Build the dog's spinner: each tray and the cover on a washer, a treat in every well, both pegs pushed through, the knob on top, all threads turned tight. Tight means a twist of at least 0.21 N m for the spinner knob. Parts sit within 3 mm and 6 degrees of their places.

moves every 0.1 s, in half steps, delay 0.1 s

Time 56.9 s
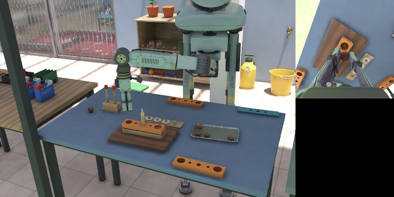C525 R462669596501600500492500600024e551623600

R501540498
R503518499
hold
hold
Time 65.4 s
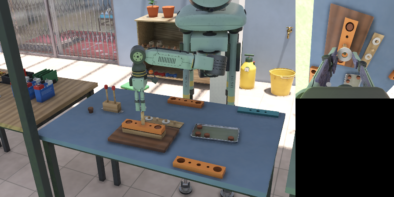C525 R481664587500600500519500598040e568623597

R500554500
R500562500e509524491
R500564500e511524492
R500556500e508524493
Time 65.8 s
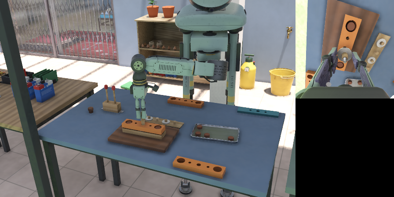C525 R481675587500600500519500598040e570628595

R500542500
R500526500500500500510
R500512500
hold
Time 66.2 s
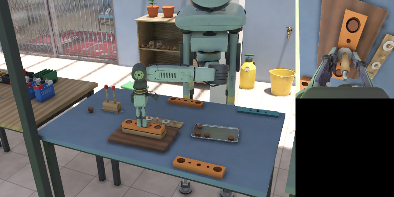C525 R481684587500600500519500598040e570633594

hold
hold
hold
hold
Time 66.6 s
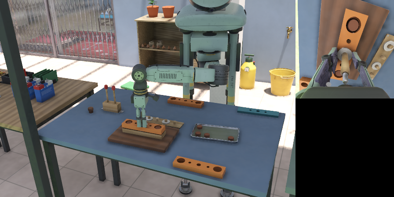C525 R481685587500600500519500598043e570633593

hold
hold
hold
R500482500
R500462500
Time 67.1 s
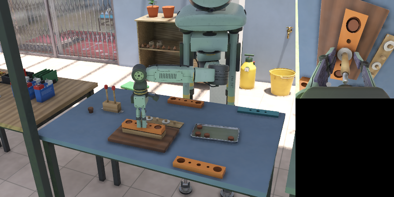C525 R481685587500600500519500598050e570633593

R500432500e497466510
R500408500e491452516
R505392496e490450518
R511396488e495454518
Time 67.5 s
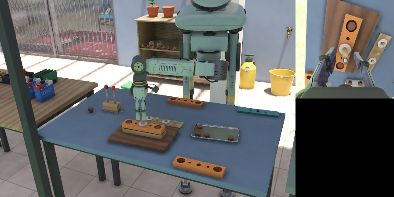C525 R481672587500600500519500598050e569627595

R533426461500504500500e512470511
R554460434500508500500e532490504
R567496418500510500500e544510494
R568520416500510500500e548520492
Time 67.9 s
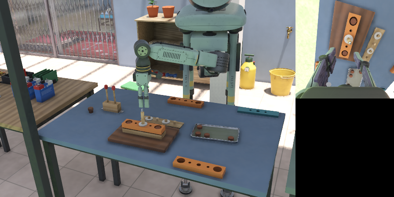C525 R487655579500600500521500598050e572620598

R570536417500510500500e544524490
R568544421498510499520
R564546423498508499500
R566548420500508500500
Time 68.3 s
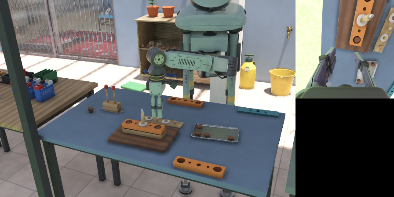C525 R502661562500600500529500596051e582625596

R564548423500510500500e530526496
R565548422498510499500
R564546423498510499500
R565548422498508499500
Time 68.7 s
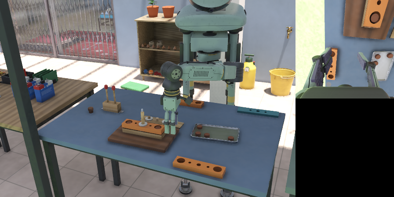C525 R516672545500600501535500594070e588632595

R565548422498508499500
R561546426498510499500e502520496
R559542429498508499500e496516495
R548536440497506501500e492516493
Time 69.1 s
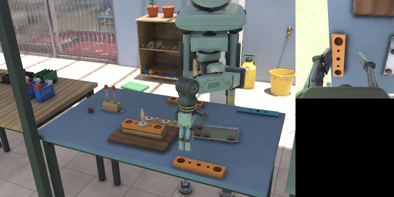C525 R530682528500600501542499591070e590638593

R534526459497506501500
R520516475498504499500
R508506489
hold
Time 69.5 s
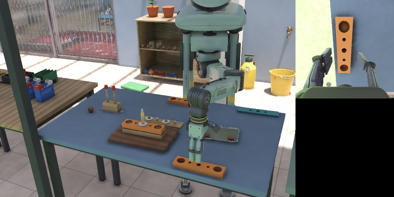C525 R538688519500600500545500589070e588641593

hold
hold
hold
hold
R498500499
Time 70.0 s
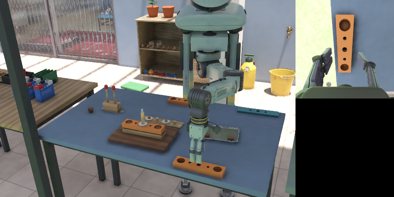C525 R538688518500600500545500589070e588641592

hold
hold
hold
R499516502
R499534502
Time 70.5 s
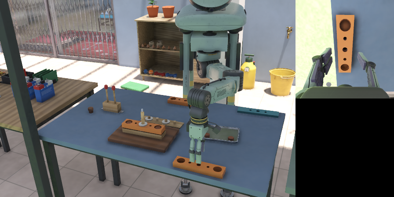C525 R538688518500600500545500589070e587641592

R502552501
R502558501
R500550500
R500532500e506510501
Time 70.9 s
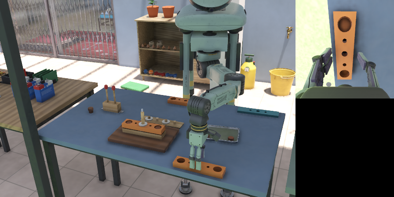C525 R538698519500600500545500589070e590647592

R500514500
hold
hold
R500500500500500500475
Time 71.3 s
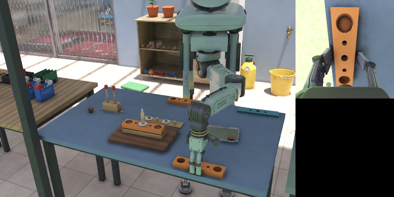C525 R538702519500600500545500589070e590648592

hold
hold
hold
hold
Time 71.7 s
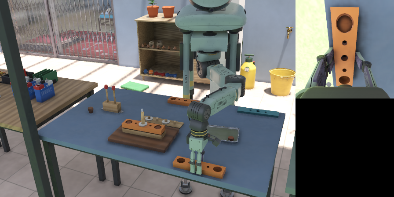C525 R538702519500600500545500589053e590648592

hold
hold
hold
R499482502500500500504
R495462504
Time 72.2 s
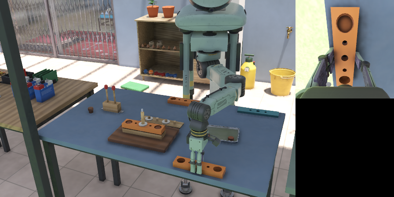C525 R538702519500600500545500589052e590648592

R483436518
R468420537
R454414555e502454508
R447424565e500456509
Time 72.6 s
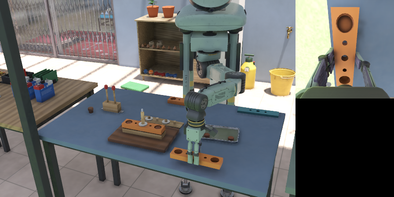C525 R534690523500600499545500589052e590643593

R441434571502498501500e494464506
R437438575e490468506
R436442577e484468505
R435444578e479470505
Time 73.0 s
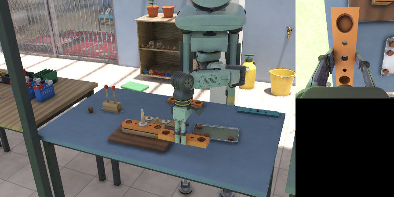C525 R522675537500600499545501590052e590634594

R436448577502498501500e475470505
R436450577e470472504
R431448581e463470505
R431448581e458468507
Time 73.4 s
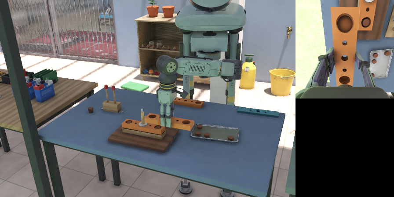C525 R509664554500600499544501590052e585628595

R431452581501498498500e454470509
R434460580e451474510
R429470585e450478509
R430484583e452484508
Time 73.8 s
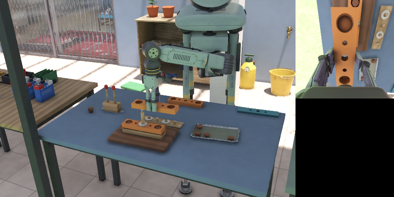C525 R494654571501600500543500590052e576621597

R441514571e462500502
R456542551502498501500e477516497
R477546526e495522493
R493534510e501514494
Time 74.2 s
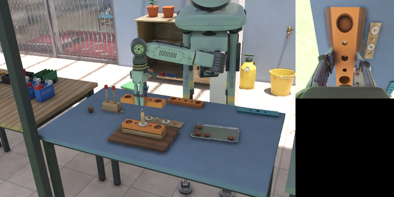C525 R482656586501600500542500591052e567621598

R499516502e505508496
hold
hold
hold
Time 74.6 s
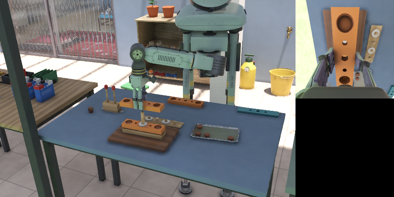C525 R481661587500600500542500591052e567623597

R501510498
R501522498
R500534500
R500540500
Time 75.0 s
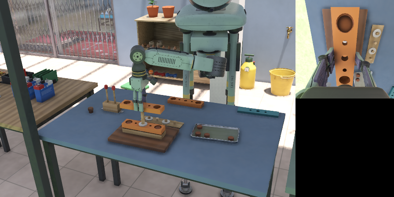C525 R481664587500600500542500591052e568624596

R500550500e508520493
R500558500e508522493
R500560500
R500552500499500502500
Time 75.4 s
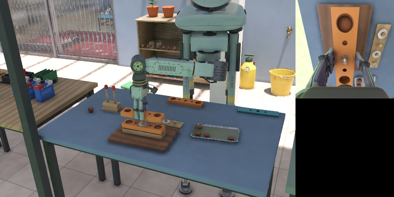C525 R481675587501600500542499591052e569629595

R500538500
R500524500500500500512
R500510500
hold
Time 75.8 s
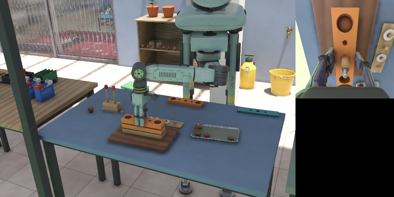C525 R481683587500600500542500591055e570633593

hold
hold
hold
R500484500
R500464500e499478506
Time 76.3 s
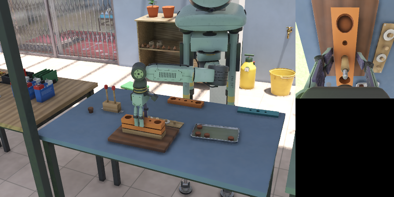C525 R481683587500600500542500591064e570634593

R500432500e494462511
R502406501e492454514
R512398499e498452517
R528406499e514458517
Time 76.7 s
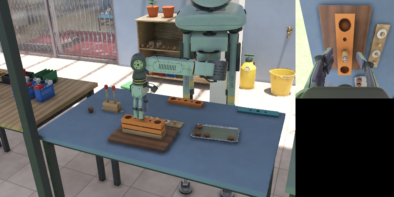C525 R481669587500600500542500591064e569627595

R561446497e551478507
R590494497e587500499
R605530495500502500500e606518498
R600546495e604530502
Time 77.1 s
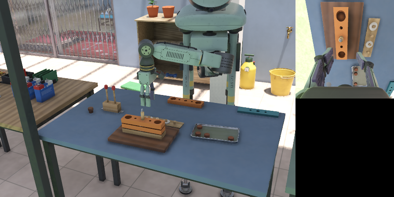C525 R493657587500600500542500591064e579622597

R600558495e602540505
R595562497503500499475e596540511
R595564497e593542516
R593564496501502498500e591544522
